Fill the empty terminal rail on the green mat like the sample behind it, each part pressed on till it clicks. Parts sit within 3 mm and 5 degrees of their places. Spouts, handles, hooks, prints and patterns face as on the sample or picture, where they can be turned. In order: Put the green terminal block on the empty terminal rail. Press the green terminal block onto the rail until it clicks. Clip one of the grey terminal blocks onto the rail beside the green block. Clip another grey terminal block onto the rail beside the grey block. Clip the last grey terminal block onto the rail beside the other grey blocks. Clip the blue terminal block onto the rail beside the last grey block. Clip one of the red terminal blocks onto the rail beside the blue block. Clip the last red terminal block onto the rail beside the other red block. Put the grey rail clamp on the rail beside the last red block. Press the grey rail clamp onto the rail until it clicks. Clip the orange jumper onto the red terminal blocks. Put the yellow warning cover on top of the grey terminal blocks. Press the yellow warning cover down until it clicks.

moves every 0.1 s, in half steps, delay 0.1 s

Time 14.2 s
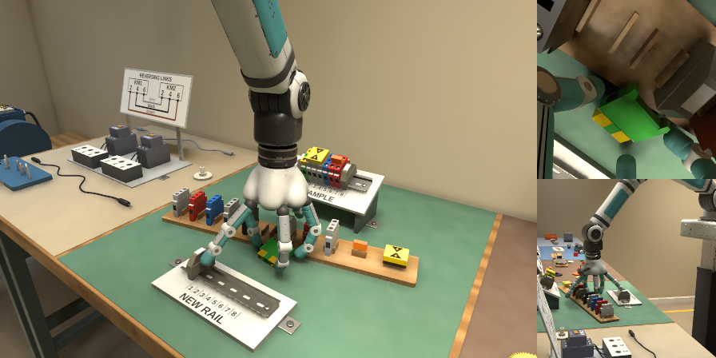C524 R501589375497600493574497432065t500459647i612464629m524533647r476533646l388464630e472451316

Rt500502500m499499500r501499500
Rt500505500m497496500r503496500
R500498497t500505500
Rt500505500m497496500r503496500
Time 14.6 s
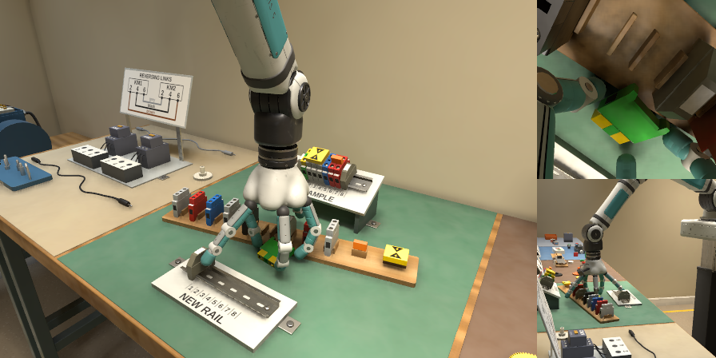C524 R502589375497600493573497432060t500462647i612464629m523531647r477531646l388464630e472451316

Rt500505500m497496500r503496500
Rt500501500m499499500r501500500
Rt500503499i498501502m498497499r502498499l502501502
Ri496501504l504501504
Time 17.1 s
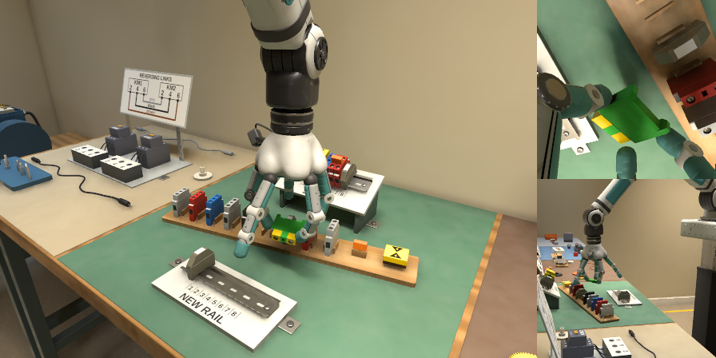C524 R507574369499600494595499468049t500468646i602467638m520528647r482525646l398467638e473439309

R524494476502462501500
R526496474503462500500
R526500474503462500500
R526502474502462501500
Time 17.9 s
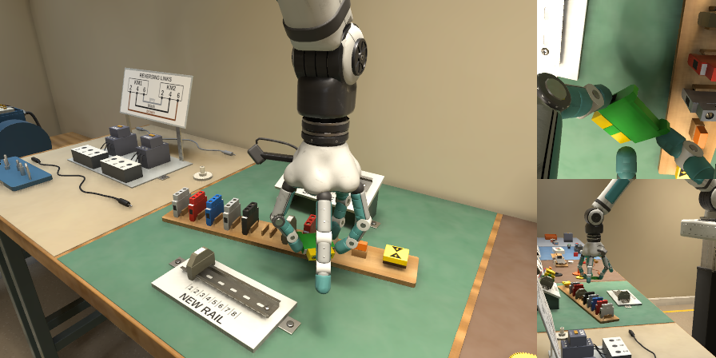C524 R518574359500600497597501526049t500468646i601467638m520528647r482525646l398467638e478437304

R519520479502460501500
R517524483503462500500
R512526486503462500500
R509530487502462501500
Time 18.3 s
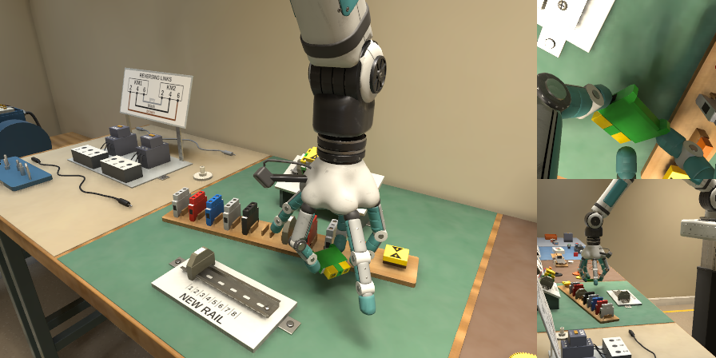C524 R523580355501600499583500556049t500468646i602467638m520528647r482525646l398467638e482440303

R507530490502466501500
R503530495503470500500
R500526497501482498500
R498520499500492500500
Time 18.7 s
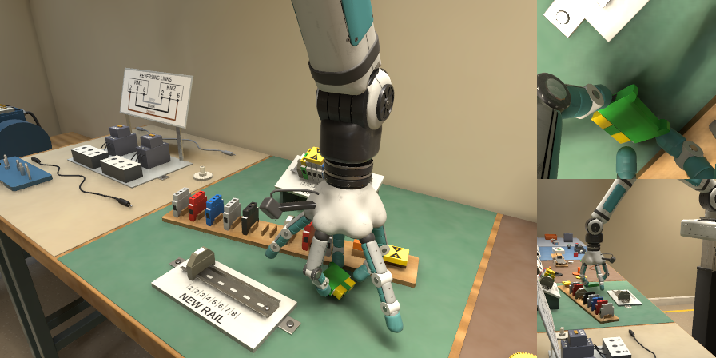C524 R524587354500600500567500574049t500468646i601467638m520528647r482525646l398467638e485444305

R498514499
R500510497
Rt500501500m500499500
Rt500499500m500501500
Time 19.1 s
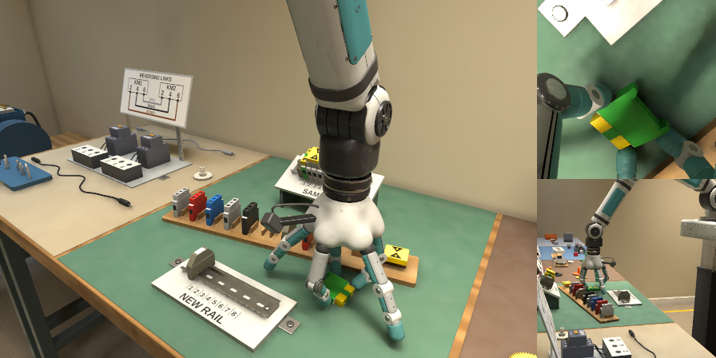C524 R524590354500600500565500576049t500467646i602467638m520528647r482525646l398467638e485446305

Rm501501500r499501500
Rt500499500m501501500
Rt500499500m501501500r499502500
Rt500497500m502503500r498503500
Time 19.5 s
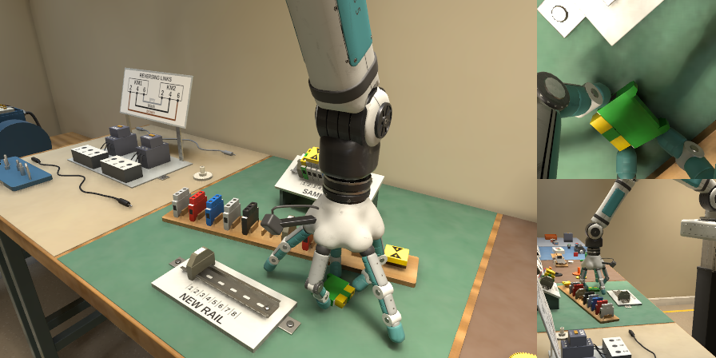C524 R524590354500600500565500576051t500466647i602467638m521529647r481526646l398467638e485446305

Rt500494500i504499497m503504500r496506500l496499497
Ri507498495l493498495
Ri508497493r497504501l492497493
Ri507498494l494498494
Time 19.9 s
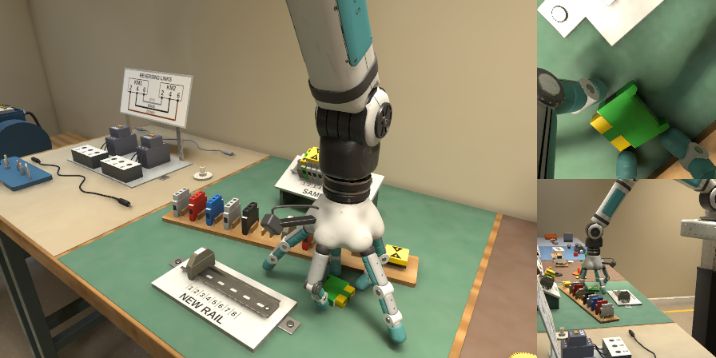C524 R524590354500600500565500576062t500460647i606466635m523533647r478531646l393465634e485446305

Ri505498496l497499497
Rl498499498
hold
hold
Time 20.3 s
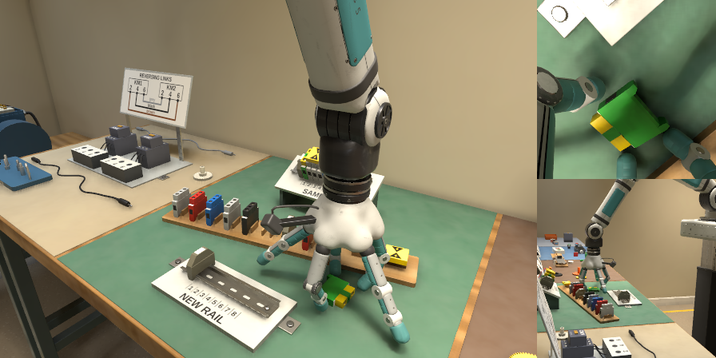C524 R524590354500600500565500576064t500460647i613463629m524533647r477532647l392465633e485446305

hold
R498492499l495499495
R498486499
R500480497500502500500i500500499
R502476497500506500500
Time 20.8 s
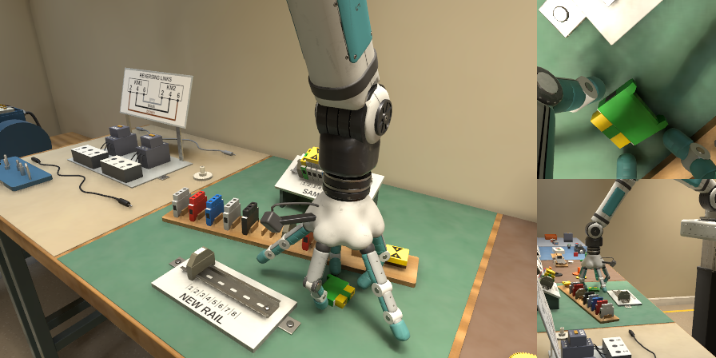C524 R524588354500600500566500576064t500460647i612463630m524533647r477532647l392465633e485444305

R507476490500514500500i501500499
R511482484500522500500t500502500m499498500r501498500
R515488482500528500500t500505500m497495500r503496500
R515492482500528500500t500505500r503496500
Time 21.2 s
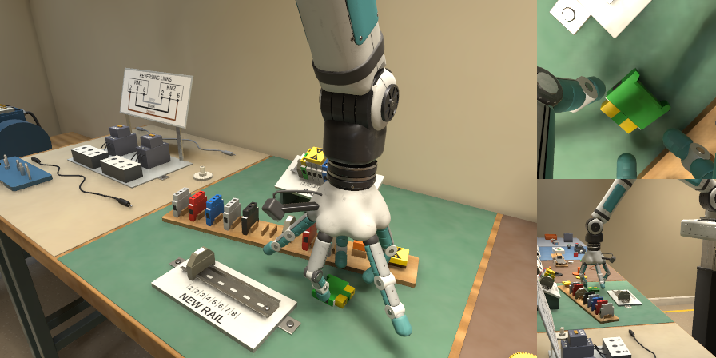C524 R526584351500600500574500567062t500461647i610464632m523532647r477532647l392465633e485442302

R510496485500524500500t500503500m499498500r501498500
R508498489500518500500t500504499i501500499m497497499r502497499l497499497
R505498493500510500500t500502500i502499498m498498500r501499500l495498496
Rt500502499i502499498m498498499r501498499l496499496
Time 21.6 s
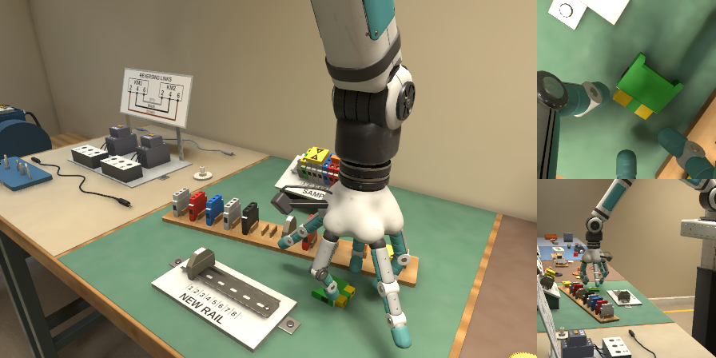C524 R528584349500600500584500554052t500466646i610464632m520528647r480528646l392465633e486441301

Rt500503499i499500500m498497499r502498499l499500499
Rt500500501i502499498m500499500r501499500l498499498
R498502499t500499501i503499497
R498514499501498498500i504499496
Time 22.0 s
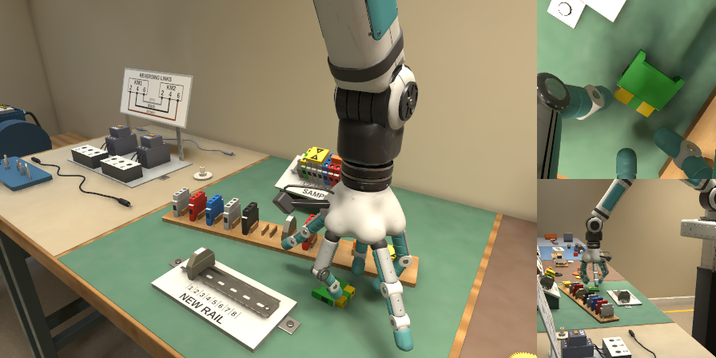C524 R528584349500600500584500553048t500468646i609465633m519526646r481526646l389464631e486441301

R500528500501496498500m500501500
R501530498501496498500
R501522498i504499496
R501512498i504499496
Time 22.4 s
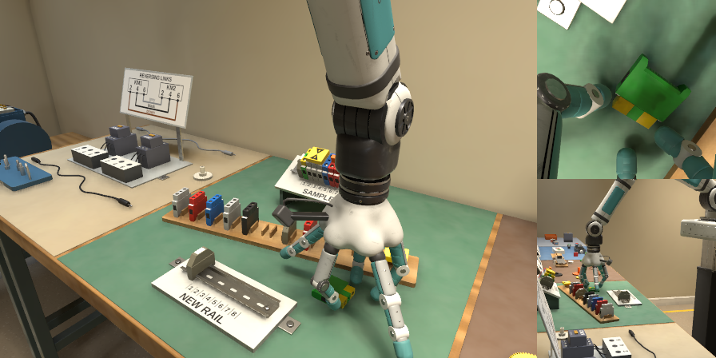C524 R529589349501600500583499555049t500467647i610464632m519527646r481527646l388463629e488445303

R500502500
hold
Rt500502500i502499498m499499500r501499500
Rt500505500m498496500r502496500
Rr502496500
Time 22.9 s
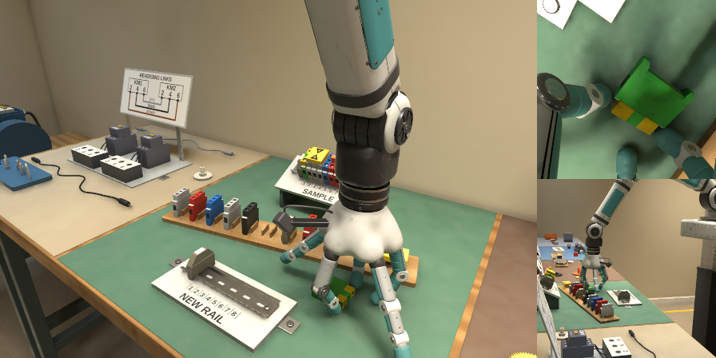C524 R529590349501600500583499555047t500468647i611464631m518526646r482525646l388463629e488446303

Rt500506499m498496500r503496500
Rt500506500m497496500r503497500
Rt500505500m497496500r503497500
Rt500503499i501500499m499498499r501499499l501501501
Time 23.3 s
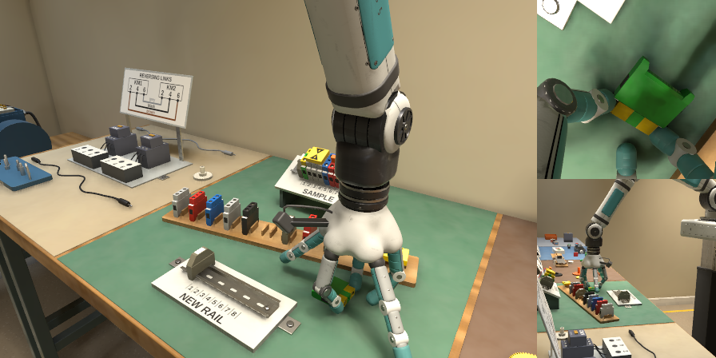C524 R529590349501600500583499555037t500473647i611464631m516522647r485521646l388463629e488446303

Rt500503498i499500501m499498498r501499499l504502503
Rt500505498i498501502m498496498r502498499l505502505
Ri497501502l506502505
Rr501498500l506502505
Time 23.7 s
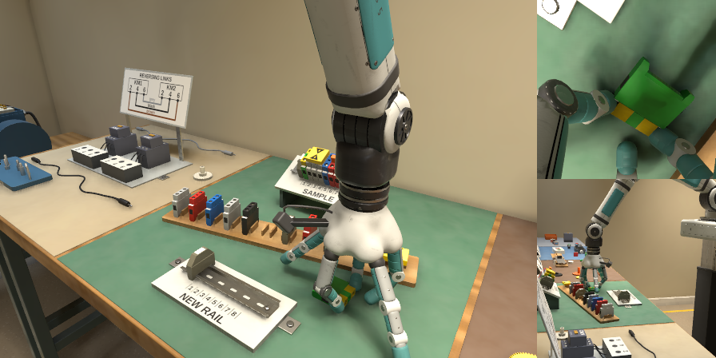C524 R529590349501600500583499555035t500474647i609465633m516522646r486520645l391465633e488446303

Ri498500501l502500501
Ri495501503
hold
hold
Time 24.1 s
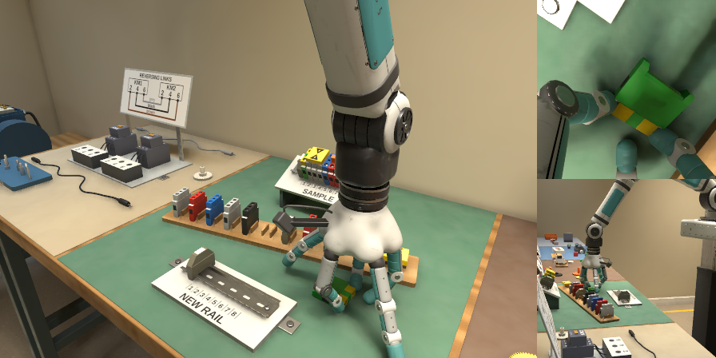C524 R529590349501600500583499555034t500474647i604466636m516522647r487518646l398467639e488446303

R500496497
R500490497
R498482499
R498474499
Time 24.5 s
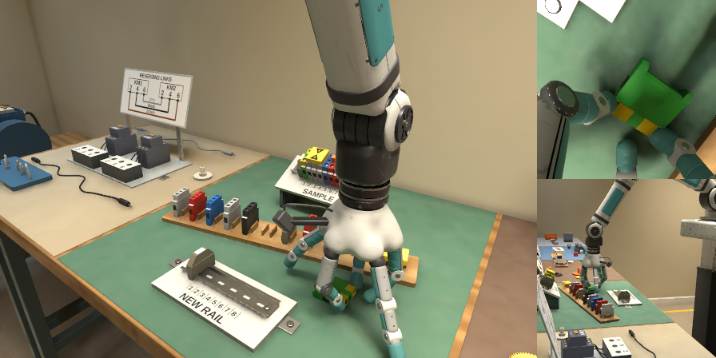C524 R529589349501600500583499555034t500474647i602466637m516522647r487518646l398467638e488445303

R498466499
R500462497
R500464497
R500470497
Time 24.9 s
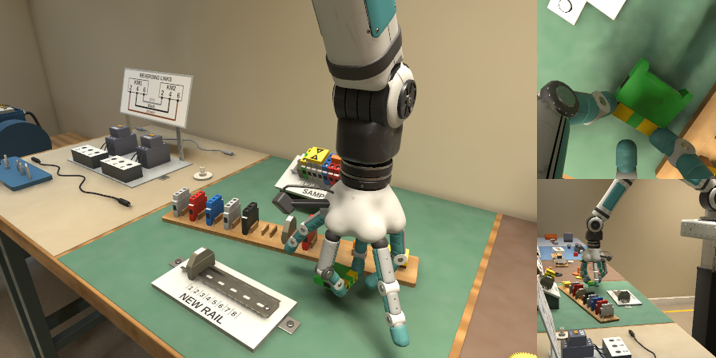C524 R529581349501600500583499555034t500475647i602466637m516522647r487518646l398467638e486440300

R500478500
R500486500
R498492499
hold
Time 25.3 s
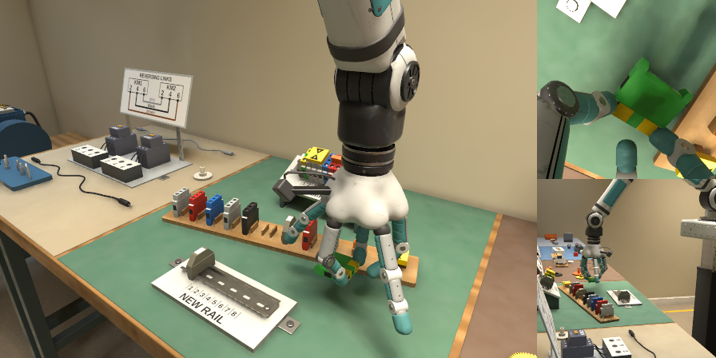C524 R529578349501600500583499555034t500475647i602466637m516522647r487518646l398467638e485438299

hold
hold
R482492505
R463484511500500497500
R440476519498498496500
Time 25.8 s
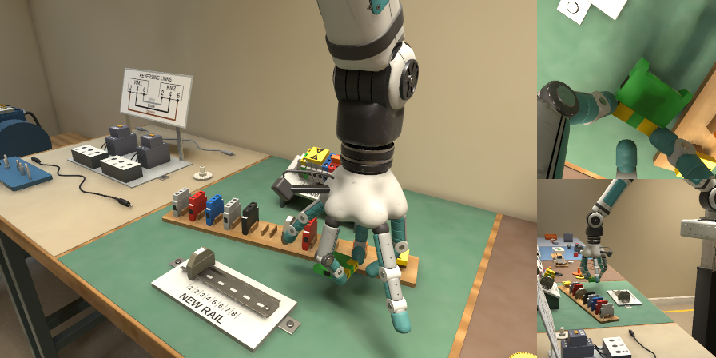C524 R526577350501600500583499555034t500475647i602466637m516522647r487518646l398467638e482436300

R423476526498498496500
R411480530498498496500
R406488529496498495500
R408504531
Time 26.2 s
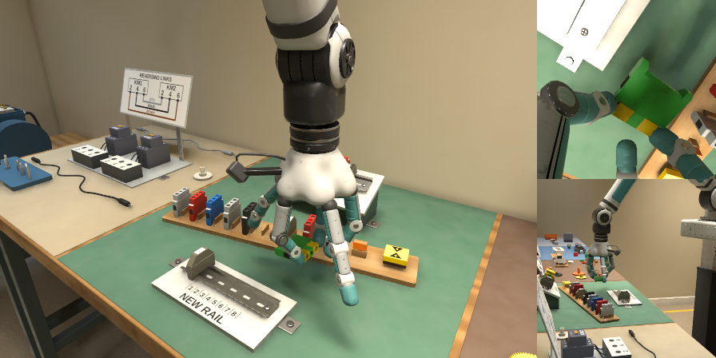C524 R512574355504600499583497556034t500475647i602466637m516522647r487518646l398467638e474432302

R416518529497498498500
R435534520497498498500
R458544512498498496500
R479542505498498496500
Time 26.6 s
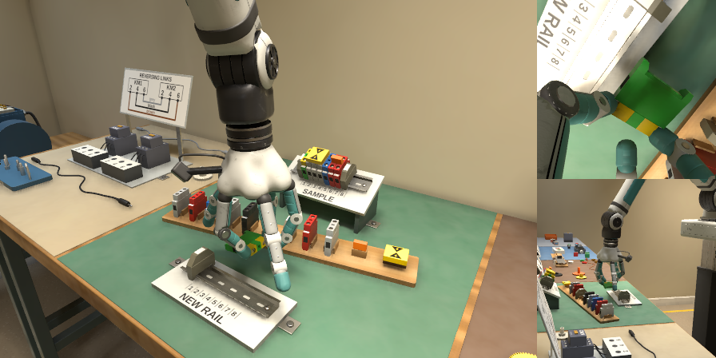C524 R494579361508600495582496558034t500475647i602466637m516522647r487518645l398467638e464435310

R494530501
R500514497
hold
R501498498
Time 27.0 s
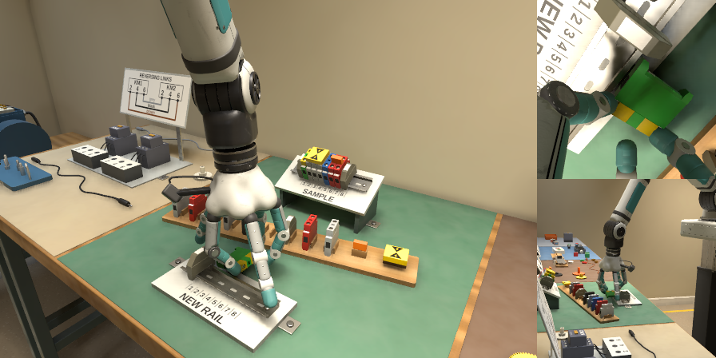C524 R492584362509599495581495558034t500475647i602466637m516522647r487518645l398467638e464438312

hold
R500498500
R494498501
R490498503
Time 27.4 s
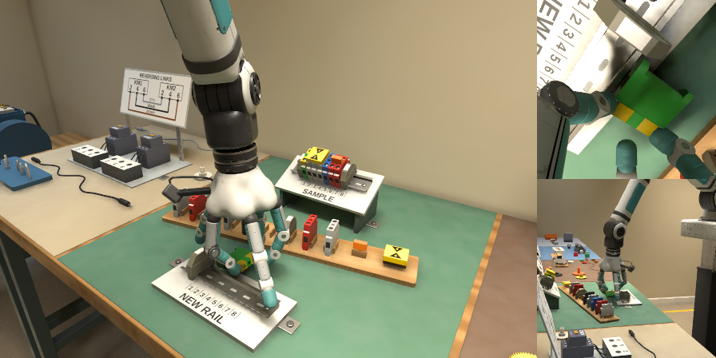C524 R492584362509599495581495558034t500475647i602466637m516522647r487518645l398467638e464438312

R491498506
R494496505
R497490500502500501500
R497484500503500502500
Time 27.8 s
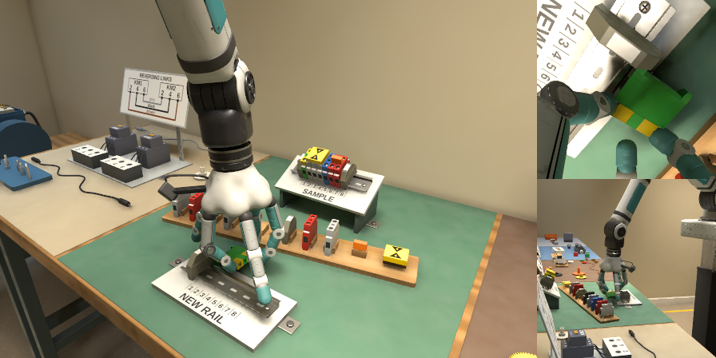C524 R490584363509599495581495558034t500475647i602466637m515523647r487518645l398467638e463437312

R496480499504500505500
R494480501504500505500
R495482504504500505500
R494484505505500506500
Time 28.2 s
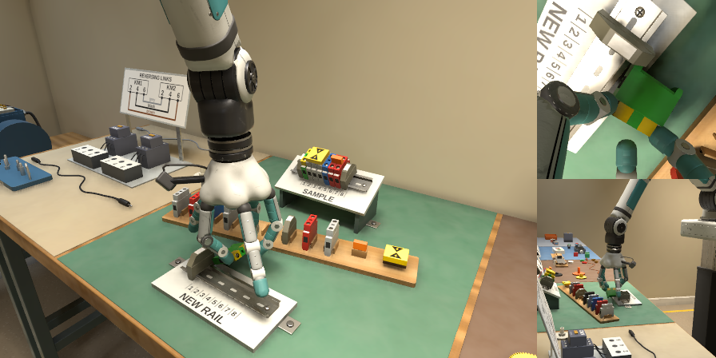C524 R489580364506600498581496558034t500475647i602466637m515523647r487518645l398467638e463435311

R492484504504500508500
R489484505504500505500
R488486506504500505500
R488490506504500505500
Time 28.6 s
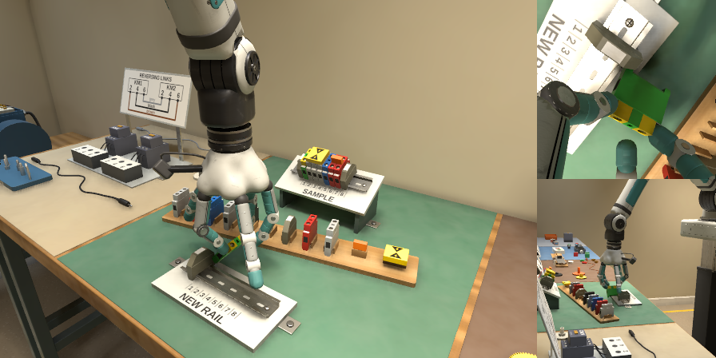C524 R487577366502600501581498558034t500475647i602466637m515523647r487518645l398467638e463432309

R488492506504500505500
R487492508504500505500
R484494509504500505500
R486496510504500505500
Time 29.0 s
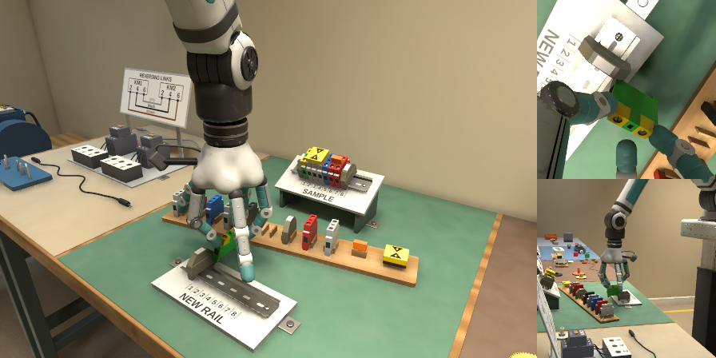C524 R484576368499600503581499558034t500475647i602466637m515523647r487518646l398467638e462432308

R491498506
hold
R501498496
R505498493
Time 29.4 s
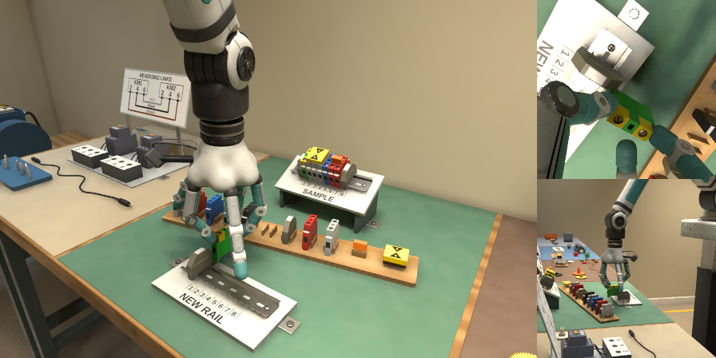C524 R482576369497600504581500558034t500475647i602466637m515523647r487518645l398467638e462432309

hold
R502498497
Ri499501501m499494498
hold
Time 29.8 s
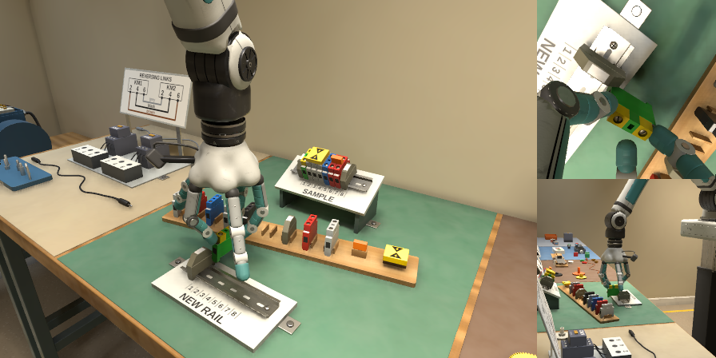C524 R483576369497600504581500558034t500475647i602466637m515523647r487518645l398467638e462432308

R501498496
R492498487
R483496476498502496500
R476494468495502489500
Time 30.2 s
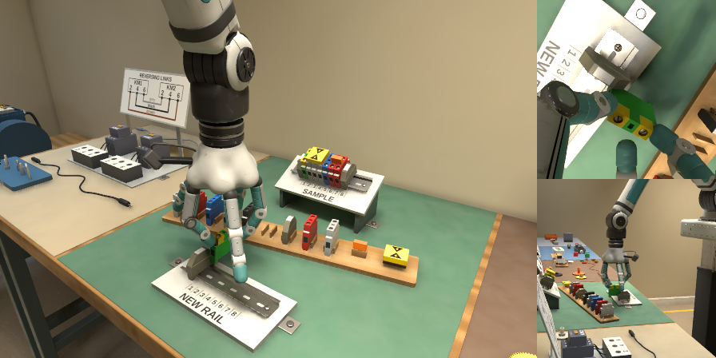C524 R481576366498600504582500558034t500475647i601467638m516522647r487518645l398467638e461430308

R473494466495502487500
R476496471495500489500
R485498480497500493500
R494498488
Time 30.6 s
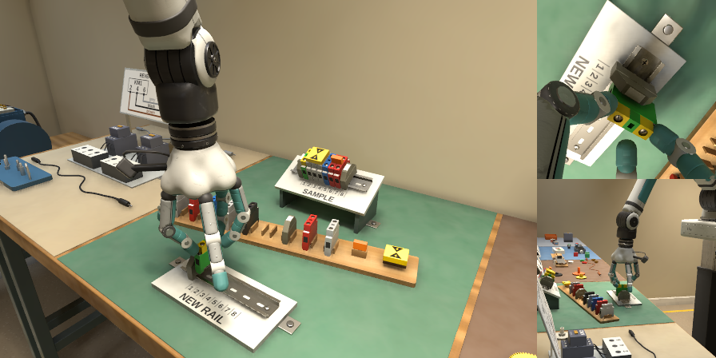C524 R477575361505600501582495557034t500475647i601467638m516522647r487518646l398467638e457428307

R499498494498500499500
hold
hold
R500500500495500497500
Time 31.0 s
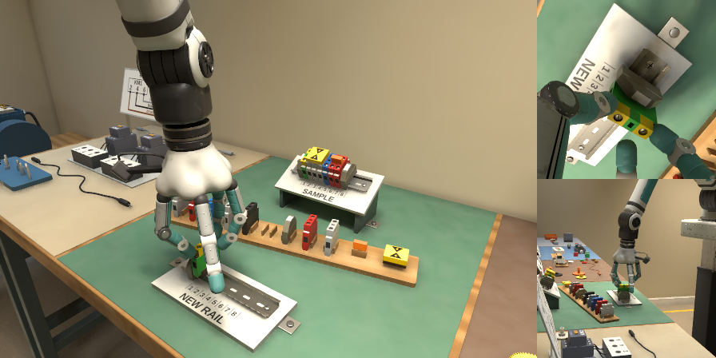C524 R476575360506600500582495557034t500475647i601467638m516522647r487518646l398467638e456427307

R499502502490500493500
R498506503
R499506502498500496500
R500506497
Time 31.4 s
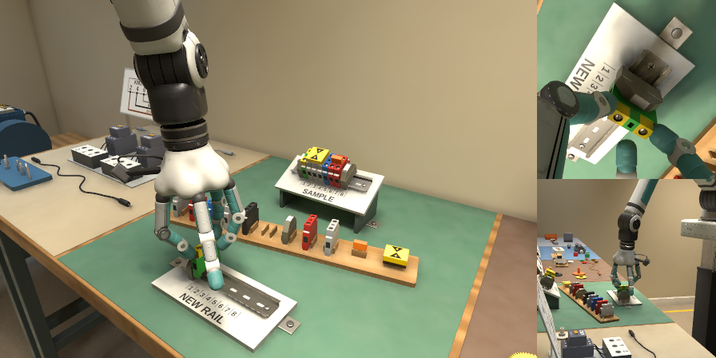C524 R476576361510599495581494558034t500475647i601467638m516522647r487518645l398467638e454429309

R501508496
R502506497t500503499m497495498
R501504498t500502499m498497499l496499497
Rt500501500m499499500l499500499
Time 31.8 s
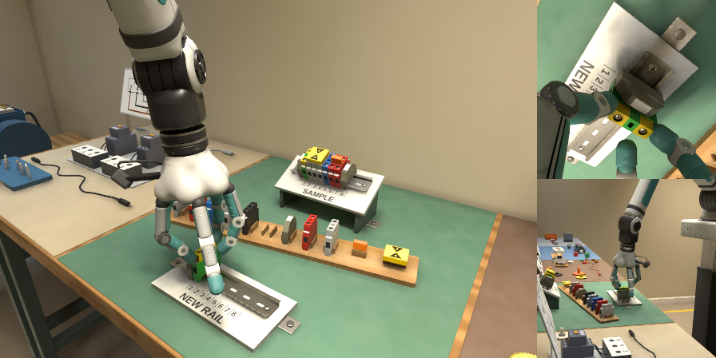C524 R476578361511599495581494558034t500475647i601467638m516522647r487518645l398466638e454430310

Rt500499500m501500500l500500501
Rm501500500r499501500
Rt500499500m501500500
Rt500499500m501501500r499502500l501500501
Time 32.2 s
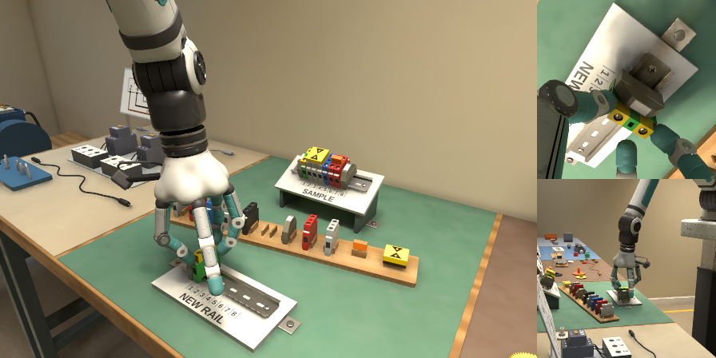C524 R476578361511599495581494558036t500473647i601467638m517523647r486519645l399467639e454430310

Rt500497499m502502499r498503500
Rm502503499r498503500
Rt500497500i505498497m501501500r497504501l495498496
Ri508497495l493498495
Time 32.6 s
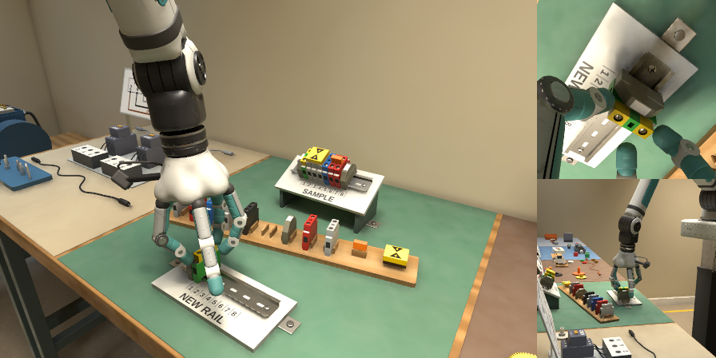C524 R476578361511599495581494558043t500470646i603467637m519525647r484522646l399467639e454430310

R501498498500500503500i508497494m499499500l495499496
R505500496506496509500i505498495l495499496
R509500494509490516500i503499497r499501500l494498494
R511500491511488520500i504499497l494498494
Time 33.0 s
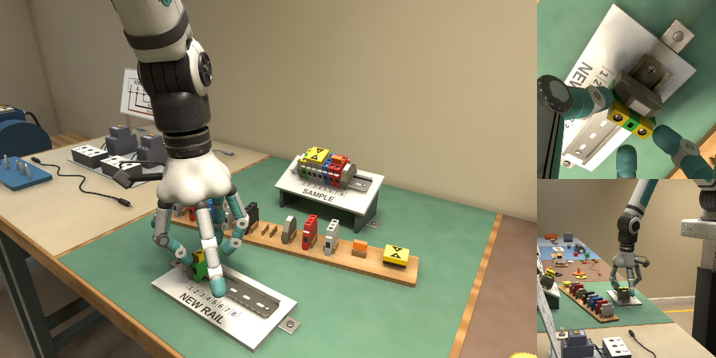C524 R476578360506600498580496559044t500469647i609464632m518525647r483524646l393465634e456430309

R509500494511488520500
R505500496506492512500i503499497
hold
R501498498
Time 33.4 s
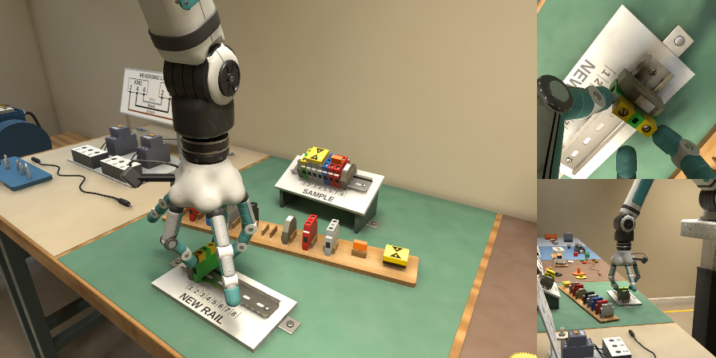C524 R477579360496600503576501565045t500469647i613463629m518525647r482524646l388463629e461430307

Rt500502500m499499500r501499500l499500500
Rt500505500m497496500r503497500
Rt500505500
Rt500504500m497496500r502496500
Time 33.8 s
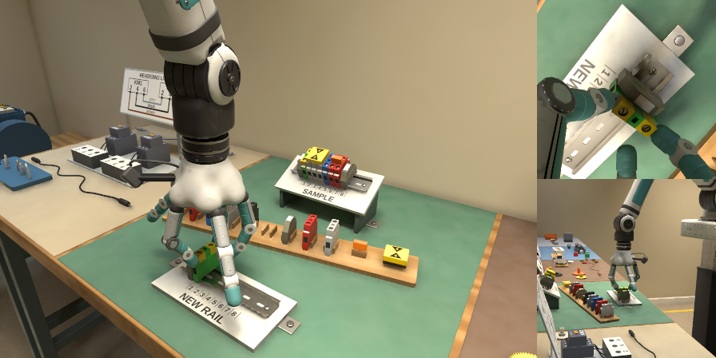C524 R478578360496600503576501565039t500473647i613463629m516522647r484522646l387463629e461430307

Rt500502499i499501501m499498499r500499500l501500501
Rt500503498i495502504m499498498r500499499l503501503
Rt500505498i494502505m497496498r502498499l504501504
R501504498i494502505l505501504
R501510498t500504499l504501503
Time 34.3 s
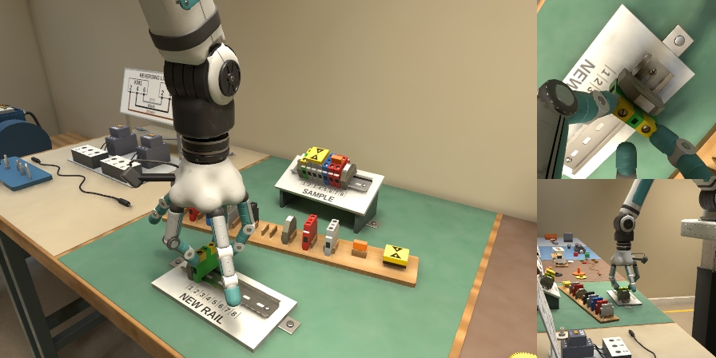C524 R478578360496600503576501565036t500474646i609465632m516523647r485520646l389464631e461430307

R500512497t500503499i495501504m498495499l503501502
R500516497i496501503l504502503
R500522497l505502504
R501524496
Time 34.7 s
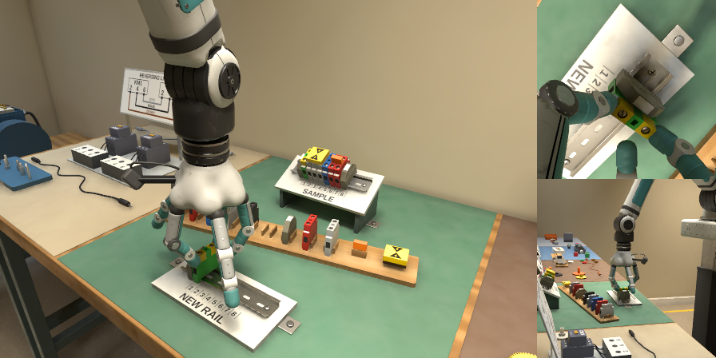C524 R478579360496600504576501565034t500473647i603467637m515521646r487519645l395466636e461430308

R501526496
R499528494
hold
hold
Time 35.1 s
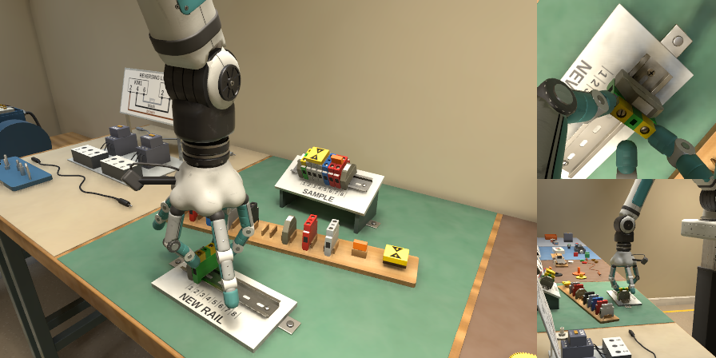C524 R478579360495600505576500565034t500473646i602467638m515521645r487519645l398467638e461431308

R501518496
R501508496
R501500496
R501494496
R501492496
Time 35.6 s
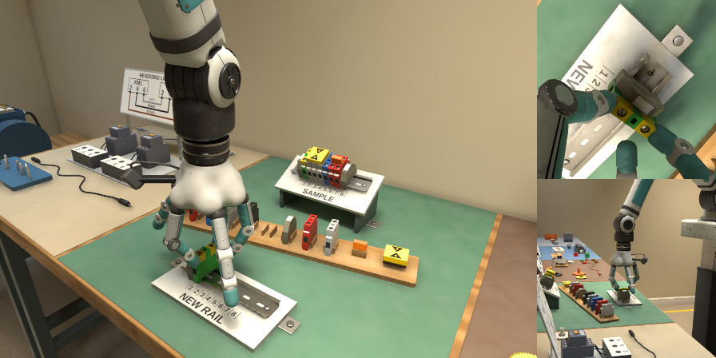C524 R478579360495600504576501565035t500473647i602467638m515521647r487519645l398467638e461430307

R501490496
hold
Rm497495497
hold
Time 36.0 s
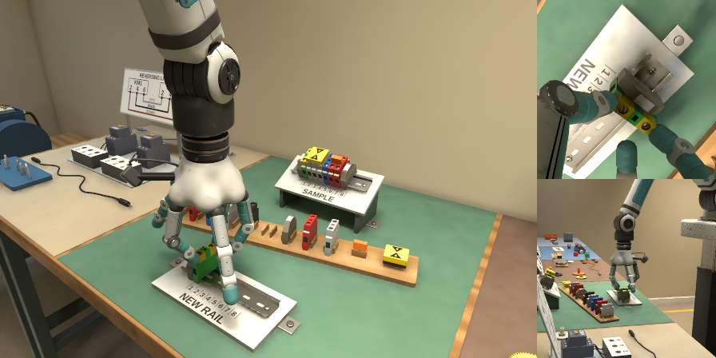C524 R478578360496600503576501565035t500474647i602467638m516522647r487519645l398467638e461429307

hold
R501478498500498500500t500502499m498498499
R506460499500496500500t500501500m500500501
R523444506500494500500t500498500i501500500m502502501r499501500l499500499
R546440515500492500500t500494501i505498496m504504501r497504501l494498496
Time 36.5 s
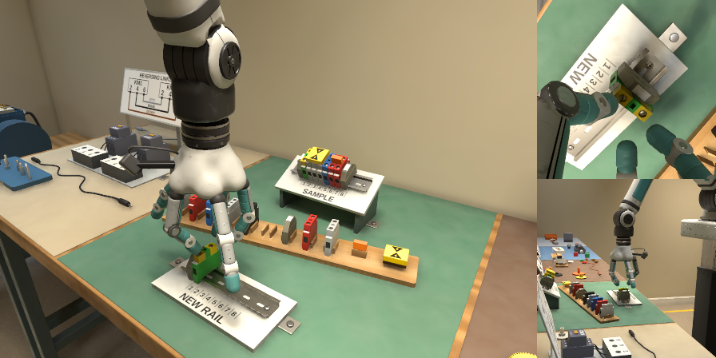C524 R479571361496600503574501567034t500475646i603467637m515522647r486519645l398467638e460425303

R575454526500490500500t500494500i507498494m503504499r496506501l492497493
R596474533500490500500i507498494l492497493
R605494535500490500500i506498495l494498495
R605508535500490500500r499501500
